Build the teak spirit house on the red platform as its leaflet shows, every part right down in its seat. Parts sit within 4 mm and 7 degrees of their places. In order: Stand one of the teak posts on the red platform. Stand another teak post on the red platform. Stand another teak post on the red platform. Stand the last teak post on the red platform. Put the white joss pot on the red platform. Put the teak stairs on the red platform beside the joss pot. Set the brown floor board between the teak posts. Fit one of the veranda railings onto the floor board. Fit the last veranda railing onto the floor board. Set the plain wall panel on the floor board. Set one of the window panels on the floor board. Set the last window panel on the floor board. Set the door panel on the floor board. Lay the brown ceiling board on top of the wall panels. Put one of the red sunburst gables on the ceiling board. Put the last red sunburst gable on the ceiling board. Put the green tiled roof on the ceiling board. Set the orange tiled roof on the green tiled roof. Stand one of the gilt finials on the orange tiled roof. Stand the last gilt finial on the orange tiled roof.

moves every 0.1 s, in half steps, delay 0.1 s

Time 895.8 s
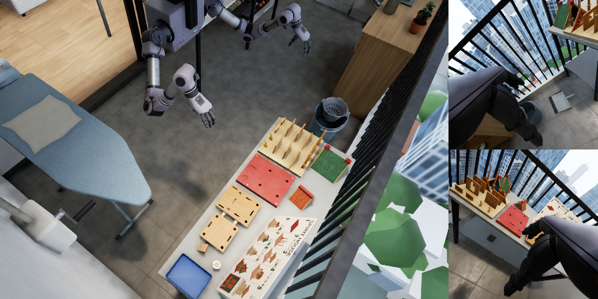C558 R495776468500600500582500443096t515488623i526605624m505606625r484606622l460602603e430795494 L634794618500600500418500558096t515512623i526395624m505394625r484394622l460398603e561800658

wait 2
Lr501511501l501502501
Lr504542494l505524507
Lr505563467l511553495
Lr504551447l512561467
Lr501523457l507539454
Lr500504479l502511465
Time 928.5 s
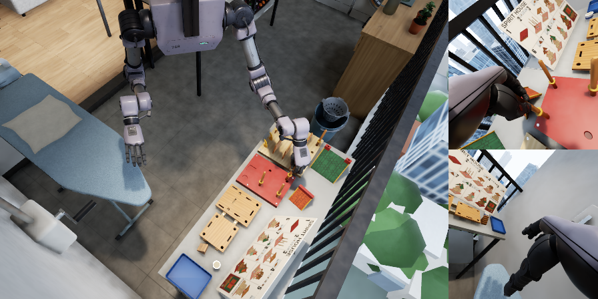C558 R428778412500591459532461414096t515488623i526605624m505606625r484606622l460602603e405770527 L605808417499600498474502597004t518459624i522440625m505440625r489460566l473462560e562764512

hold
hold
L500500500498502498500
L498502500497500494500
L498504500497500492500
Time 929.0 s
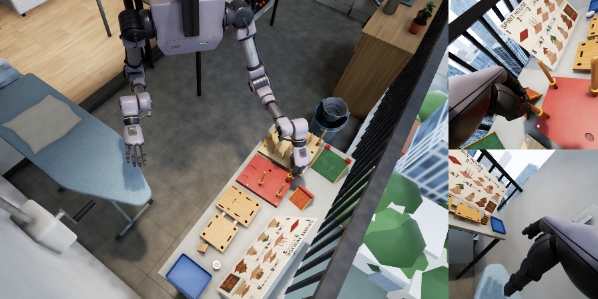C558 R428778412500591459532461414096t515488623i526605624m505606625r484606622l460602603e405770527 L605808416502600496474504597004t518459624i522440625m505440625r489460566l473462560e561765513

L498504500497500492500
L500504500
L500504500
L500506500
L500506500
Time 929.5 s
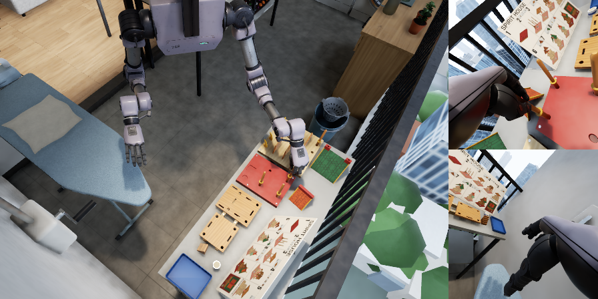C558 R428778412500591459532461414096t515488623i526605624m505606625r484606622l460602603e405770527 L605809416506600495474506596004t518459624i522440625m505440625r489460566l473462560e560766514

L500508500
L500508500
hold
hold
hold
L500510500
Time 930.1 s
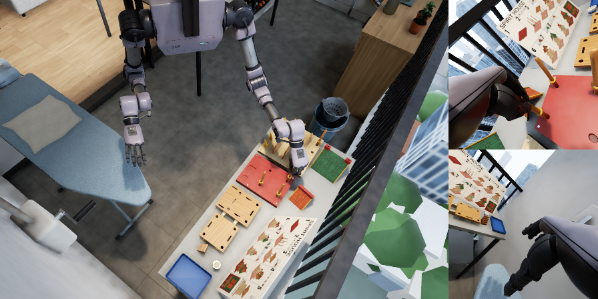C558 R428778412500591459532461414096t515488623i526605624m505606625r484606622l460602603e405770527 L605810416505600495474506596004t518459624i522440625m505440625r489460566l473462560e559766514

L500518500
L498518500
L498514500
L500508500
hold
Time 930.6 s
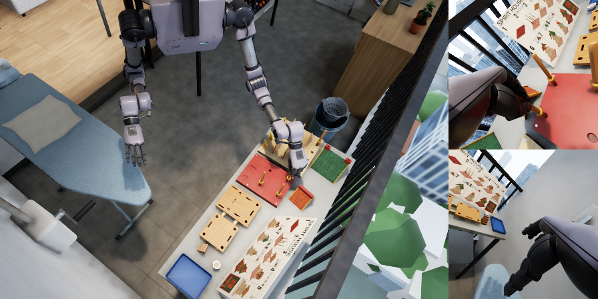C558 R428778412500591459532461414096t515488623i526605624m505606625r484606622l460602603e405770527 L605814416506600495474506596004t518459624i522440625m505440625r489460566l473462560e559766514

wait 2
Lt500499500i500501500m500501500
Lt500501500i500501500m500501500
Li500499500m500499500
hold
Lt500501500i500498500m500498500
Li500498500m500498500
Lt500506500i500495500m500494500
Lt499510500i501494500m500494500
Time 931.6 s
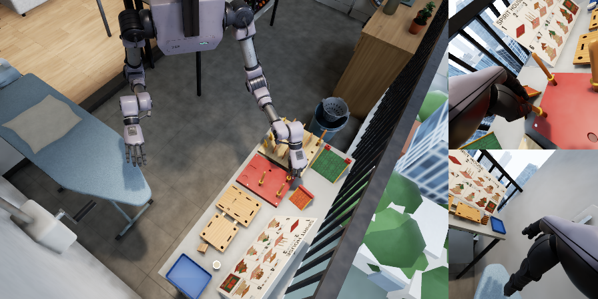C558 R428778412500591459532461414096t515488623i526605624m505606625r484606622l460602603e405770527 L605814416506600495474506596010t518462624i522437625m505437625r489460566l473462560e559766514

Lt498509500i500496500m500496500
Lt498506500i500499500m500499500
Lm500501500
Lt499502500
L500488500
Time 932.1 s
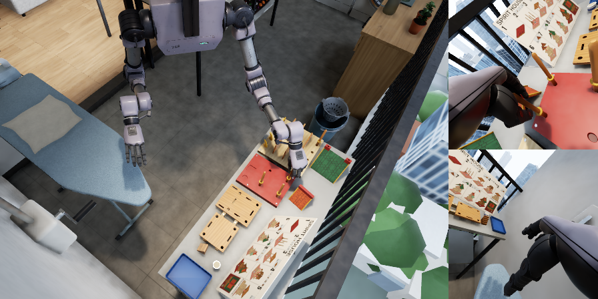C558 R428778412500591459532461414096t515488623i526605624m505606625r484606622l460602603e405770527 L605814416505600495474506596023t516472624i522434625m505434625r489460566l473462560e559766514

L500464500
L500446500
L502438500
L506446504
L511462511500496500500
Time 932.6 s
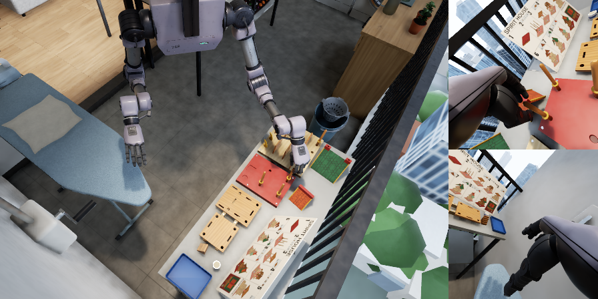C558 R428778412500591459532461414096t515488623i526605624m505606625r484606622l460602603e405770527 L605801417506600495474507596024t515473624i522434625m505434625r489460566l473462560e561765515

L526480528500488502500
L546490548500480502500
L563494566502472502500
L572494574502466504500
L574496575500466504500
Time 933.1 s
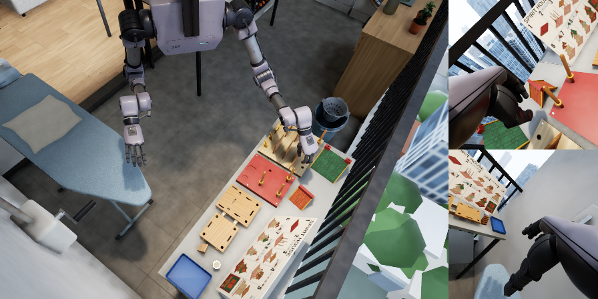C558 R428778412501591459532461414096t515488623i526605624m505606625r484606622l460602603e405770526 L618798430504600496455505589024t515473624i522434625m505434625r489460566l473462560e571763527

L576498575500466502500
L576500577502466502500
L574500577502464504500
L572502578502464504500
L567504580502466502500
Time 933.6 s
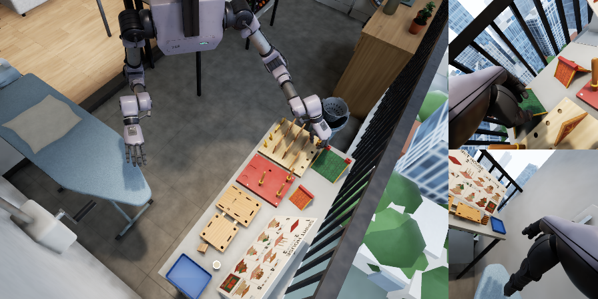C558 R428778412501591459532461414096t515488623i526605624m505606625r484606622l460602603e405770527 L638798451502600498428503569024t515473624i522434625m505434625r489460566l473462560e586754544

L565508584502466502500
L563510588502464502500
L554510577502470502500
L543508562502476502500
L529514541502482500500
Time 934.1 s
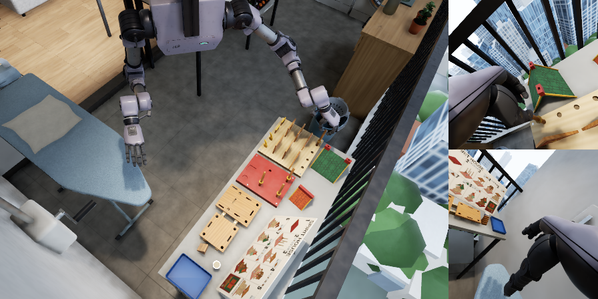C558 R428778412501591459532461414096t515488623i526605624m505606625r484606622l460602603e405770527 L653800472500600500411500546024t515473624i522434625m505434625r489460566l473462560e595741557

L512526519
L501540506500498500500
L500546502
L500544500
L498542498
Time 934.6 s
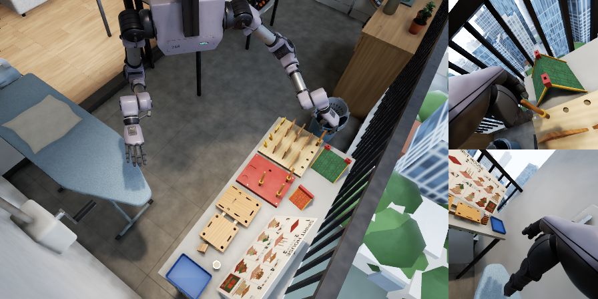C558 R428778412500591459532461414096t515488623i526605624m505606625r484606622l460602603e405770527 L655810475500600500410500543024t515473624i522434625m505434625r489460566l473462560e590747555

L498532498
hold
L500502500
hold
hold
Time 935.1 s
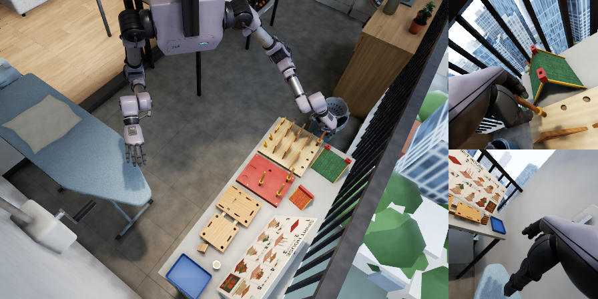C558 R428778412500591459532461414096t515488623i526605624m505606625r484606622l460602603e405770527 L655814474500600500410500543024t515473624i522434625m505434625r489460566l473462560e588750553

Lt500499501i500502500m500502500
hold
Lt500498501
Lt500496500i500502500m500502500
Lt500496500m500502500
Lt501495500m500502500
Lt501495500i500502500m500503500
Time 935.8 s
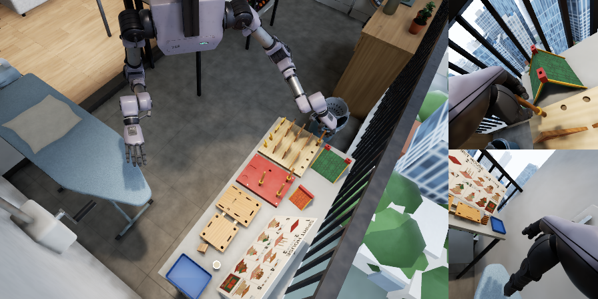C558 R428778412500591459532461414096t515488623i526605624m505606625r484606622l460602603e405770527 L655814474500600500410500543017t516469625i522437625m505437625r489460566l473462560e588750553

Lt501495499
Lt501494499m500503499
Lt501494499i500502500m500503499
Lm500503499
Lt501495499i500502500m500503499
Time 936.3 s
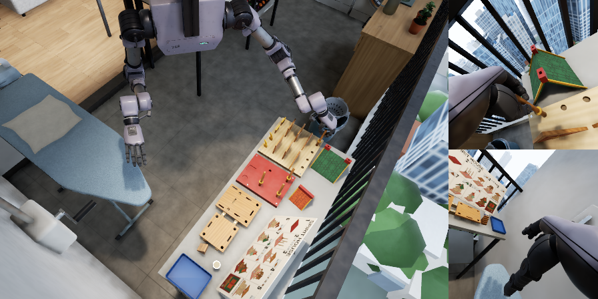C558 R428778412500591459532461414096t515488623i526605624m505606625r484606622l460602603e405770527 L655814474500600500410500543006t517461624i522439626m505441625r489460566l473462560e588750553

L500496500t501493498i500503499m500503499
L500480500
L500466498
L491466487500504500500t501493498
L476476472500508500500
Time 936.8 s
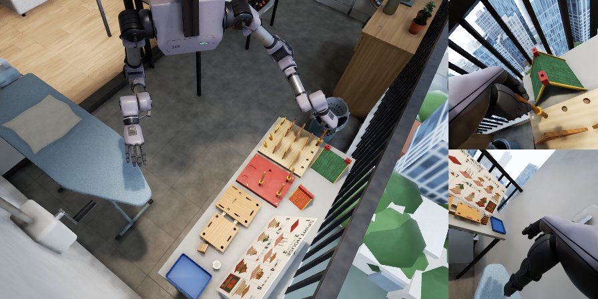C558 R428778412500591459532461414096t515488623i526605624m505606625r484606622l460602603e405770527 L655809474500600500410500543004t517460624i522439626m505442625r489460566l473462560e590747555

L458480448500516502500
L442478427500522502500
L435476416498524500500
L431480416498524500500
L429484418500524500500
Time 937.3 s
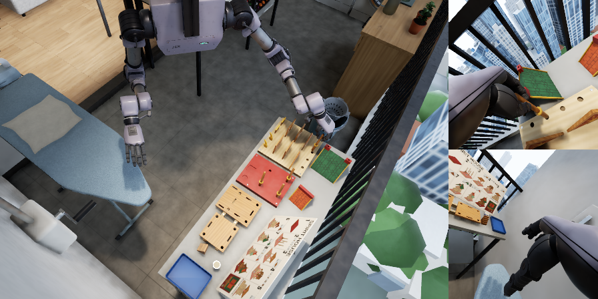C558 R428778412500591459532461414096t515488623i526605624m505606625r484606622l460602603e405770527 L641803457500600499419501558004t518459624i522438626m505442625r489460566l473462560e583755544

L427488419500524500500
L420492421498526500500
L418498431498526500500
L411506442498524500500
L404512454498524502500
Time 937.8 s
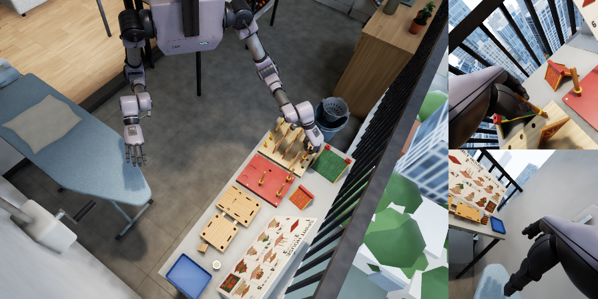C558 R428778412500591459532461414096t515488623i526605624m505606625r484606622l460602603e405770527 L620801437500600498434501575004t518459624i522438626m505442625r489460566l473462560e568765529

L396514469500524502500
L393516483500524500500
L396518493498524500500
L406516500498522500500
L432516502500516502500
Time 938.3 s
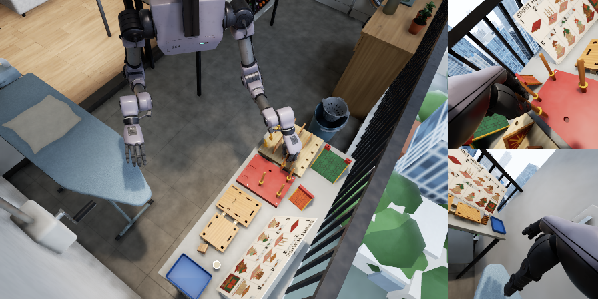C558 R428778412500591459532461414096t515488623i526605624m505606625r484606622l460602603e405770527 L592805431500600497453502588004t518459624i522438626m505442625r489460566l473462560e548772527

L458516502500510502500
L484508501
L494502501
hold
hold
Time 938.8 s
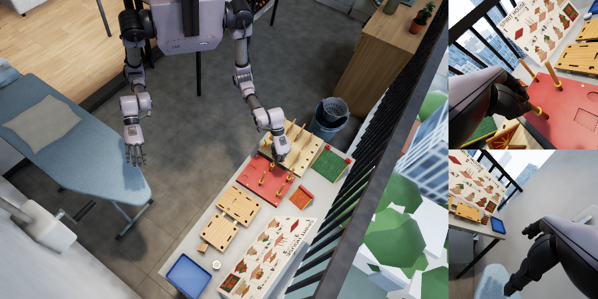C558 R428778412500591459532461414096t515488623i526605624m505606625r484606622l460602603e405770527 L584808431499600497458502591004t518459624i522438626m505442625r489460566l473462560e543773528

L500502502500500498500
L500504502498500496500
L500506502
L500506502
L500506500
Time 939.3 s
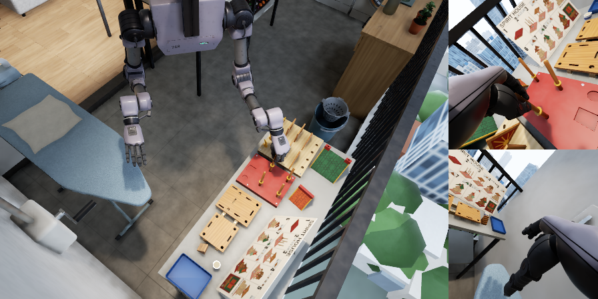C558 R428778412500591459532461414096t515488623i526605624m505606625r484606622l460602603e405770527 L584809432501600496458504591004t518459624i522438626m505442625r489460566l473462560e542773529

L500506500
L500508500
L500508500
L500506500
hold
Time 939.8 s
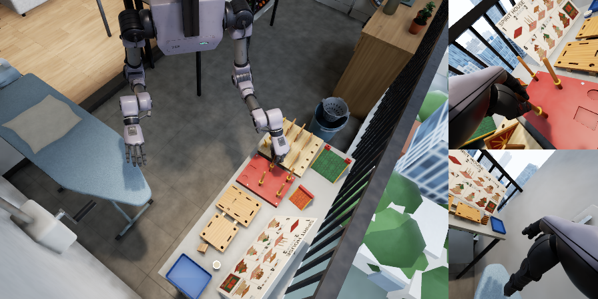C558 R428778412500591459532461414096t515488623i526605624m505606625r484606622l460602603e405770527 L584810432501600496458504591004t518459624i522438626m505442625r489460566l473462560e542773529

hold
hold
L500508500
L500516498
L500518500
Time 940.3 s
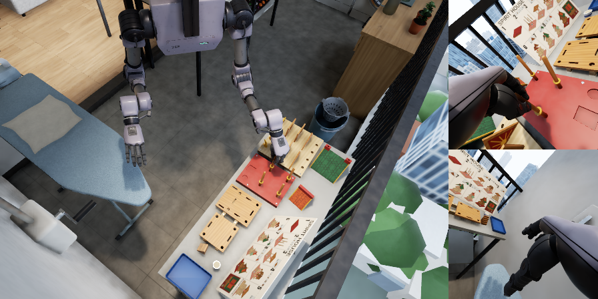C558 R428778412500591459532461414096t515488623i526605624m505606625r484606622l460602603e405770527 L584812432501600496458504591004t518459624i522438626m505442625r489460566l473462560e541773529

L500514500
L500508500
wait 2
Lt500499499i500503499m500502499
Lt500499500i500501500m500501500
Lt500501500i500499500m500499500
hold
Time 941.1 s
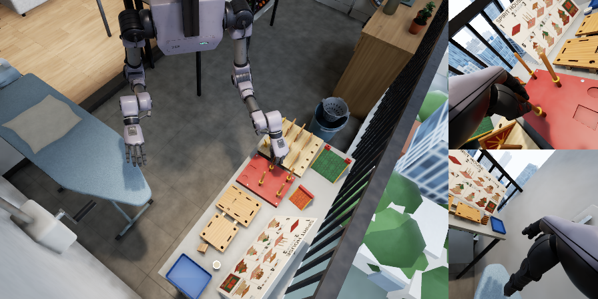C558 R428778412500591459532461414096t515488623i526605624m505606625r484606622l460602603e405770527 L584814432501600496458504591007t518461624i522437626m505441625r489460566l473462560e541773529

Li500499500m500498500
Lt500501500i500499500m500498500
Lt500503500i500496500m500496500
Lt499509500i501494500m500493500
Lt498510500i500496500
Li500499500m500497501
Li500502500m500500501
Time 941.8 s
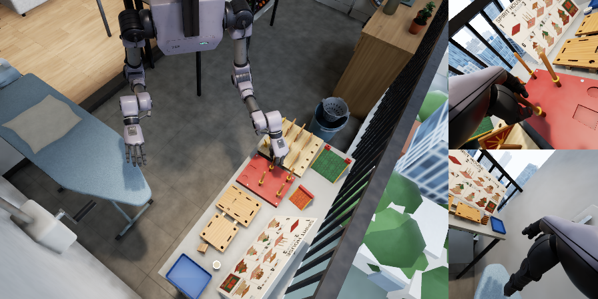C558 R428778412500591459532461414096t515488623i526605624m505606625r484606622l460602603e405770527 L584814432501600496458504591023t516470624i522432626m505434625r489460566l473462560e541773529

hold
L500496500t499501500i500502500
L500472500
L500444500
L502420498
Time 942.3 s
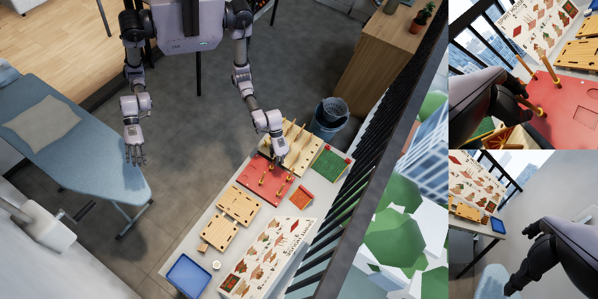C558 R428778412500591459532461414096t515488623i526605624m505606625r484606622l460602603e405770527 L584808432501600496458504591022t515472624i522434626m505434626r489460566l473462560e542773529

L502408500
L500418500
L500442500
L500470500
L500488500
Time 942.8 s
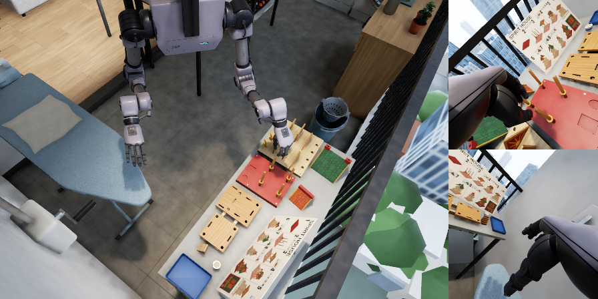C558 R428778412500591459532461414096t515488623i526605624m505606625r484606622l460602603e405770527 L584791432501600496458504591022t515472624i522434626m505434626r489460566l473462560e545772526

hold
hold
hold
B503500494
B509500483
B517500470
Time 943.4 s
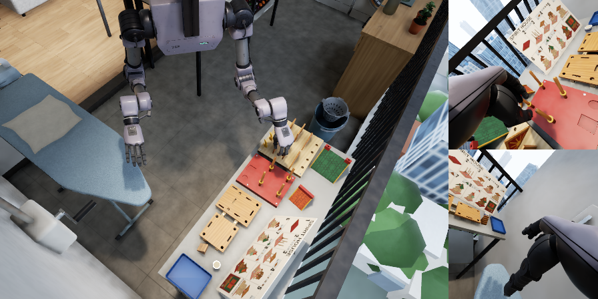C558 R426778412500591459531461413096t515488623i526605624m505606625r484606622l460602603e405770527 L583790430501600497459504591022t515472624i522434626m505434626r489460566l473462560e545772522

R500498496 B523499459
B529499448
B534498439
B538498433
B541497428
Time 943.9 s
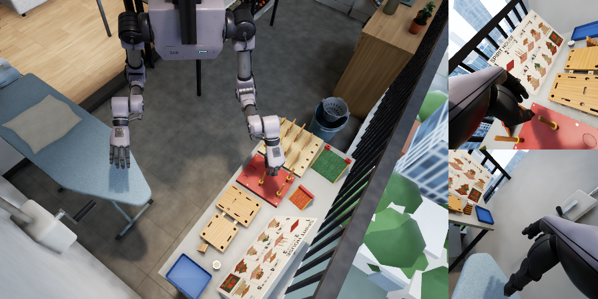C558 R408778408493591460515461409096t515488623i526605624m505606625r484606622l460602603e408770524 L565790397501600496477504597022t515472624i522434626m505434626r489460566l473462560e544772492

B542497424
B542497423
B543497422
B541497426
B537498433
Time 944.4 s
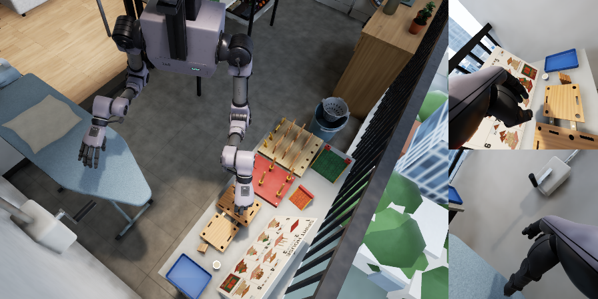C558 R378778409482591464488461409096t515488623i526605624m505606625r484606622l460602603e411770521 L525790353500600496506504600022t515472624i522434626m505434626r489460566l473462560e532772451

B534498439
B530499446
B524499456
B518500467
B511500479
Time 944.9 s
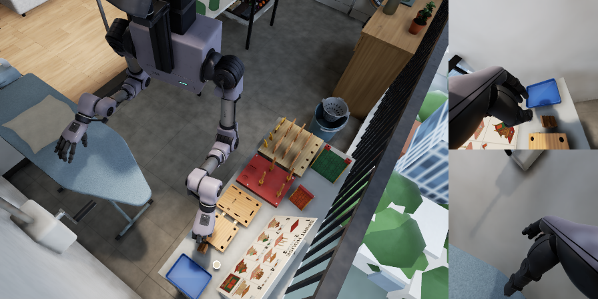C558 R357778414475591468470461413096t515488623i526605624m505606625r484606622l460602603e413770518 L490790331499600497526504597022t515472624i522434626m505434626r489460566l473462560e519772427

B505500492
hold
hold
hold
hold
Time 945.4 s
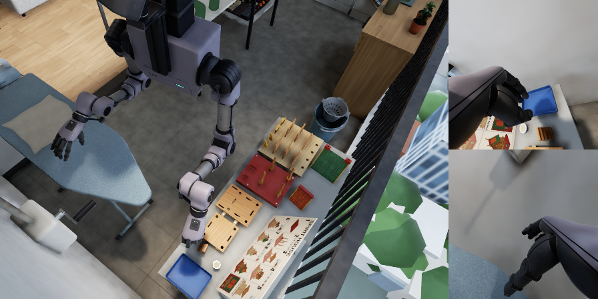C558 R355778416474591469468461414096t515488623i526605624m505606625r484606622l460602603e413770517 L486790329499600497528504596022t515472624i522434626m505434626r489460566l473462560e518772425

L513522489500490500500t500502500i500499500m500499500
L528544476502478500500t500505500i500495500m500495500
L543562470502468500500t500508500i501492500m500492500
L551572464500464500500t500510500i501489500m500489500
L555576465500462498500t500509500
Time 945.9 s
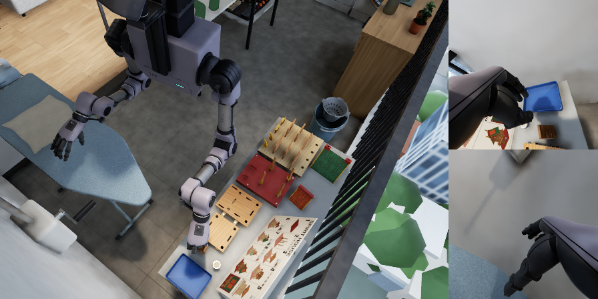C558 R355778415474591469468461414096t515488623i526605624m505606625r484606622l460602603e413770517 L493800323499600498511502599034t515478624i523428626m505428626r489460566l473462560e521771424

L557576465502460498500
L557576467502460500500
L557578467500460498500
L553578468500462498500
L545574472500464500500
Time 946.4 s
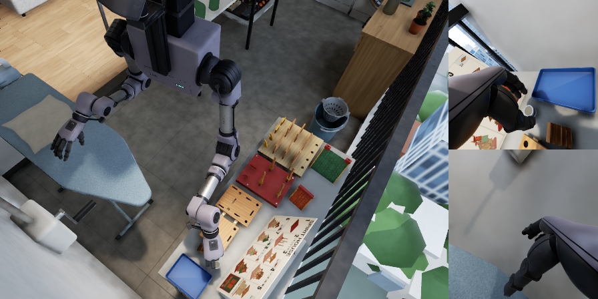C558 R355778416474591469468461414096t515488623i526605624m505606625r484606622l460602603e413770517 L508821314500600500475500597048t515485624i523422626m505422626r489460566l473462560e521769416

L534564479500472500500
L519546488500484498500
L506524497
hold
hold
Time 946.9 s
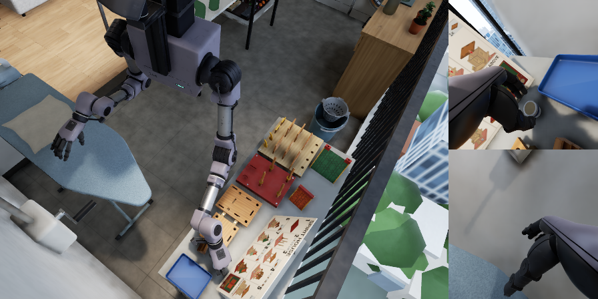C558 R355778415474591469468461414096t515488623i526605624m505606625r484606622l460602603e413770517 L514834310500600500459500591048t515485624i523422626m505422626r489460566l473462560e519768411

hold
L502516500
L502530500500498500500
L500532500
L500526500
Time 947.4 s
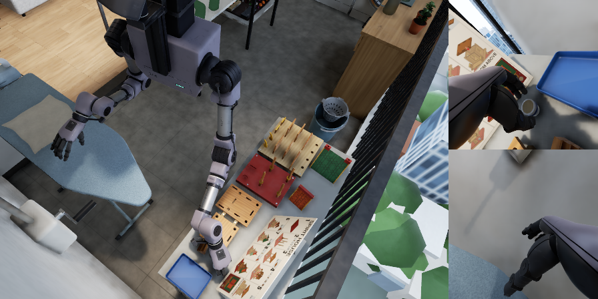C558 R355778415474591469468461414096t515488623i526605624m505606625r484606622l460602603e413770517 L514838310500600501458500591048t515485624i523422626m505422626r489460566l473462560e517767410

L500518500
hold
L500500500
hold
Lt500498500i500503500m500502500
Lt500494500i499506500m500505500
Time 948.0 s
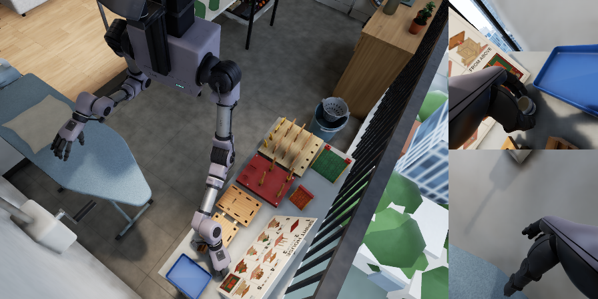C558 R355778415474591469468461414096t515488623i526605624m505606625r484606622l460602603e413770517 L514841310500600500458500591048t515485624i523422626m505422626r489460566l473462560e517767409

Lm500505500
Lt500495500i499506500m500506500
Lt500496500i499507500m500506500
Lt500496500i499507500m500506500
Lt500496500i499507500m500506500
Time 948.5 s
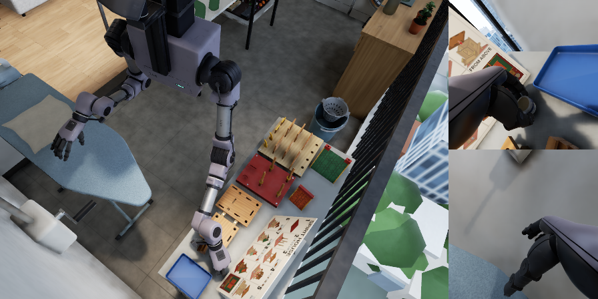C558 R355778415474591469468461414096t515488623i526605624m505606625r484606622l460602603e413770517 L514841310500600500458500591032t515478624i522432626m505431626r489460566l473462560e517767409

Lt500496500i499507500m500506500
Lt500501500i500502499m500506500
Lt500496499i500504498m500502499l500500499
Lt501488498i499507498m500503498r500500498l500500498
Lt502481496i499508498m500505497r500500497l500500497
